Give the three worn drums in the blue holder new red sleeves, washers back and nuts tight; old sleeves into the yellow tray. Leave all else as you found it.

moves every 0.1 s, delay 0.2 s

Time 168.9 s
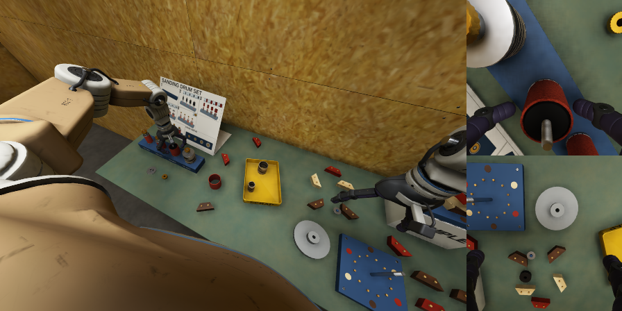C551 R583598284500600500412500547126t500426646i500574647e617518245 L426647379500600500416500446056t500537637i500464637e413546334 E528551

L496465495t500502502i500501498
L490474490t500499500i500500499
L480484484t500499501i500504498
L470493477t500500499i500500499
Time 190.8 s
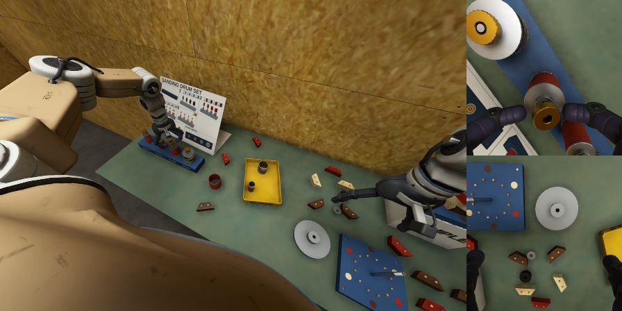C551 R583598284500600500412500547126t500426646i500574647e617518245 L426638379501600500416501446034t500526630i500475630e408541333 E528551

L499496498503500488500
L500496498503500487500
L500496497503500488500
L500496498502500492500
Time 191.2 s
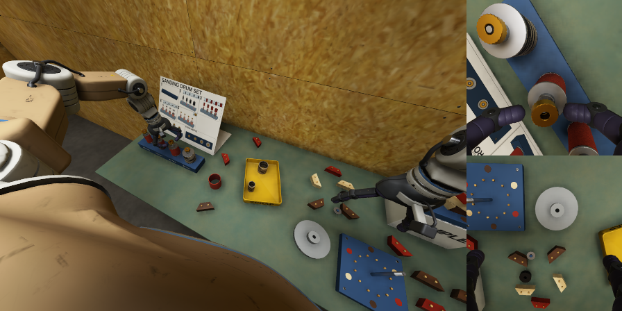C551 R583598284500600500412500547126t500426646i500574647e617518245 L426637379516599504417515446036t500527630i500474630e400542329 E528551

hold
hold
hold
Lt500495500i500505500
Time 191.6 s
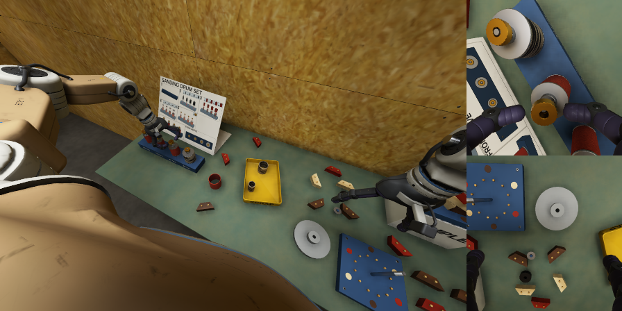C551 R583598284500600500412500547126t500426646i500574647e617518245 L426636379527596506419527447036t500527630i500474630e395542326 E528551

hold
Lt500495500i500505500
Li500505500
Li500505500
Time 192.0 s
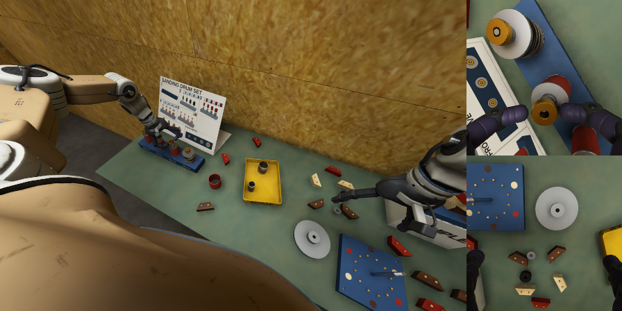C551 R583598284500600500412500547126t500426646i500574647e617518245 L426636379528596506419527447028t500522630i500478630e395542326 E528551

Lt500498500i500505500
Lt500497500i500499500
Lt500500499i500503498
Lt500498498i500507496
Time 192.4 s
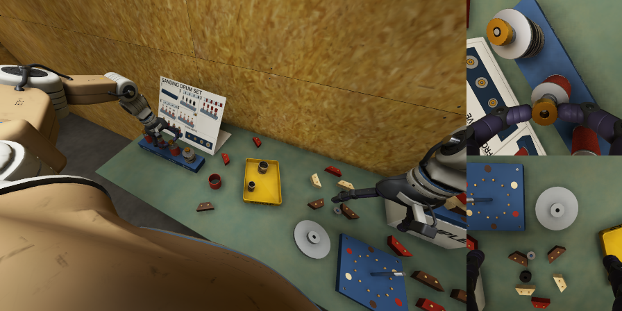C551 R583598284500600500412500547126t500426646i500574647e617518245 L426636379528596506419527447023t500521630i500481631e395542326 E528551

Lt500496497i500511495
L501498498500500502500
L501498498499500505500t500494498i500510497
L501498498498500507500
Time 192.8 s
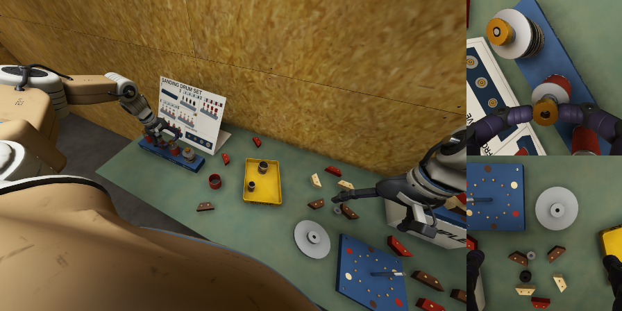C551 R583598284500600500412500547126t500426646i500574647e617518245 L426636379527596506419526447020t500520629i500483629e395542326 E528551

L500498498498500509500i500509496
L500498498498500510500
L501498499498500511500
L501498498498500511500
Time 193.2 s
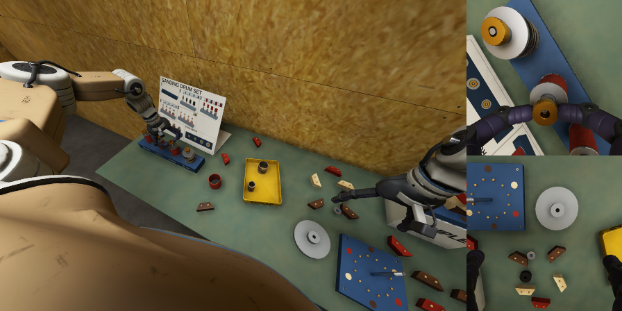C551 R583598284500600500412500547126t500426646i500574647e617518245 L426636378516599504417516447020t500520630i500483630e399542328 E528551

L501498498498500510500
L501498498498500507500
L501498498499500504500
hold
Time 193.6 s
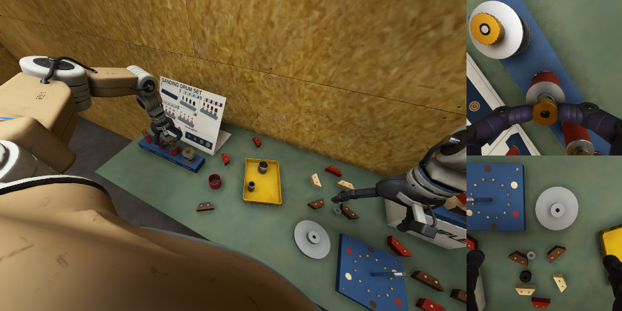C551 R583598284500600500412500547126t500426646i500574647e617518245 L425636378502600501416502446020t500520630i500483630e406541332 E528551

hold
L500501499
L501503499
L501502498
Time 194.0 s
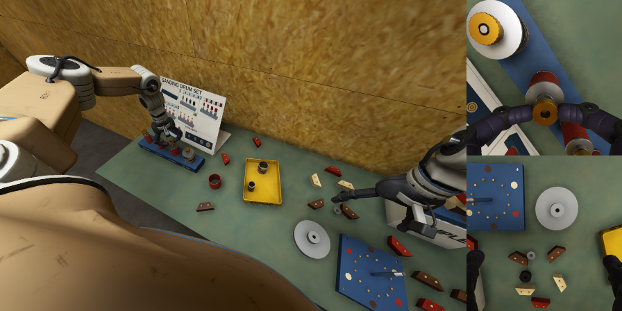C551 R583598284500600500412500547126t500426646i500574647e617518245 L425636378500600500416500446020t500520630i500483630e408541333 E528551

hold
hold
L500499498500523500500
L500499498500545500500e507493504
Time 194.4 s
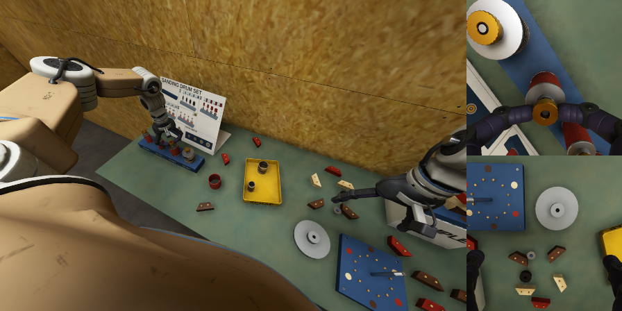C551 R583598284500600500412500547126t500426646i500574647e617518245 L426637379500600500416500446020t500520630i500483630e408542333 E528551

L500499498500554500500
L500499497500555500500
L500499497500557500500
L500498498500555500500e503503501
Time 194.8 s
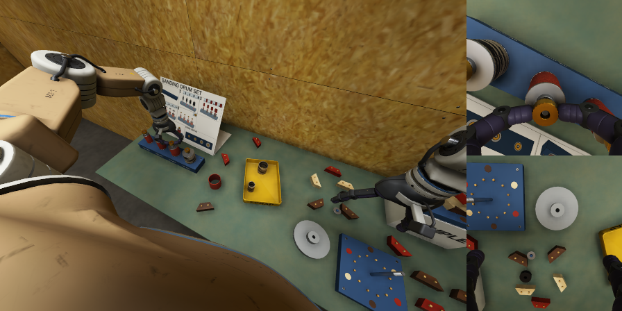C551 R583598284500600500412500547126t500426646i500574647e616518245 L425638379500600500400500507020t500520629i500483630e409540334 E528551

L500499498500555500500
L500499497500556500500
L500498498500556500500e503503501
L500499498500555500500
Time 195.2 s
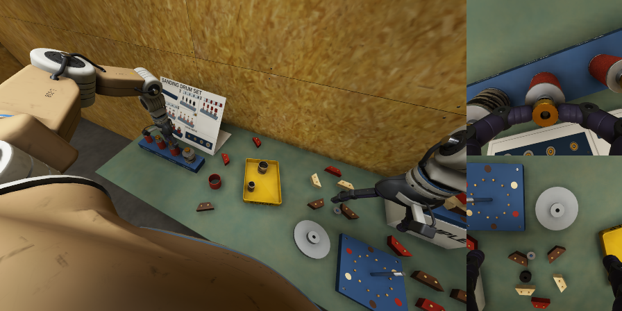C551 R583598284500600500412500547126t500426646i500574647e617518245 L425638378500600500437500578020t500520629i500483630e410539334 E528551

L500499498500556500500
L500498498500555499500e503502501
L500498498500556499500
L499499498501555500500e501503501
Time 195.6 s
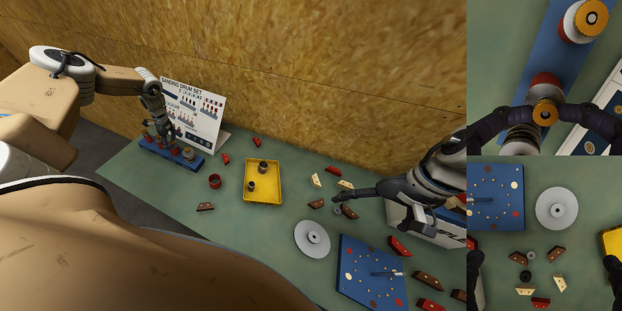C551 R583598284500600500412500547126t500426646i500574647e616518245 L425637378500600499514501599020t500520629i500483630e410538334 E528551

L500499498501556500500
L500499498500555500500
L500498498500556500500e504502503
L500498498500555500500t500495498i500507497
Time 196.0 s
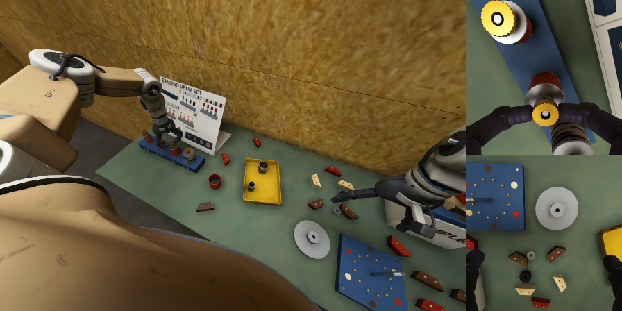C551 R583598284500600500412500547126t500426646i500574647e617518245 L425638378500600500582500557020t500520629i500483630e409539334 E528551

L500499498500555500500t500498499i500503499
L500499499500547500500t500501500i500499500
L500498499501510500500t500503500i500497500
L500498498501469500500t500505500i500495500
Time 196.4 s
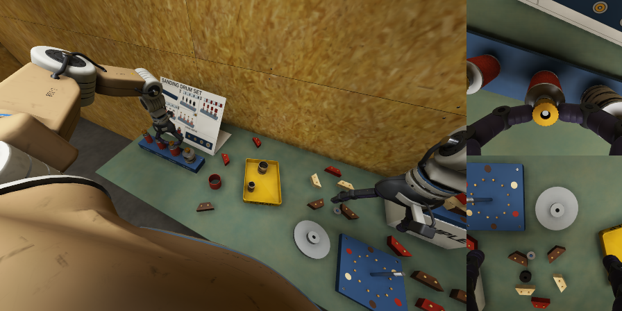C551 R583598284500600500412500547126t500426646i500574647e617518245 L425638378500600499598500480021t500520629i500483630e410538334 E528551

L500499498500448500500t500506501i500493500
L500498498500443500500t500503500
L501498498500444500500
L501498498500445500500t500499500
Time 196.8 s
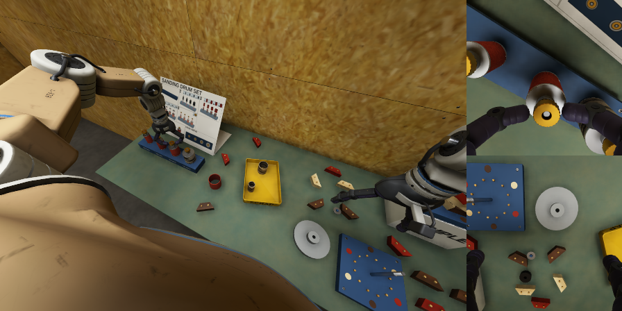C551 R583598284500600500412500547126t500426646i500574647e617518245 L425638378500600500597500524033t500526630i500477630e410539334 E528551

L501498498500445500500
L501498498500445500500
L500498498500444500500
L500498498500444500500
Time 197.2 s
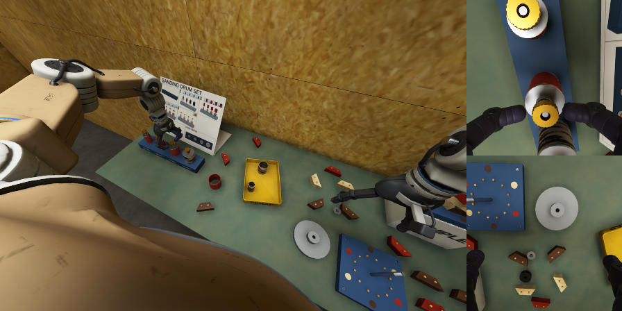C551 R583598284500600500412500547126t500426646i500574647e617518245 L425638378500600500558500582034t500526630i500475630e408542333 E528551

L501498498500444500500
L501498498500445500500
L500498498500445500500
L500499498500444500500
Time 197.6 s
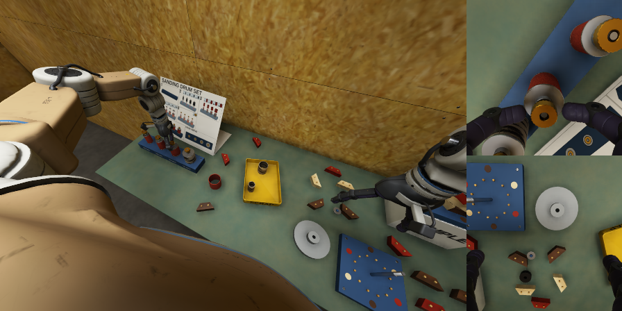C551 R583598284500600500412500547126t500426646i500574647e617518245 L425638378501600500469500595034t500526630i500475630e408545332 E528551

L501499498500445500500
L501498498500445500500
L501498498499445500500e506502501
L501498498500444500500
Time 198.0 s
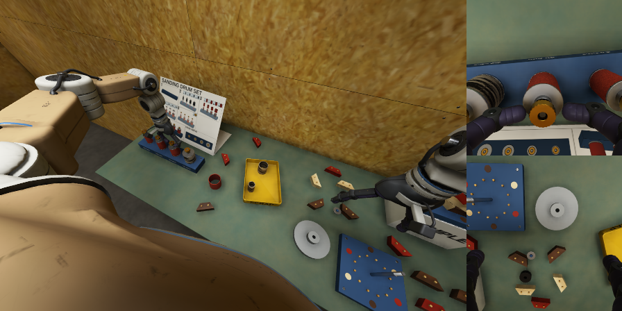C551 R583598284500600500412500547126t500426646i500574647e617518245 L425638378500600500413500550034t500526630i500475630e407548332 E528551

L501497498500445500500
L500498497500444500500
L500499498500444500500
L500498498500444500500e505502503
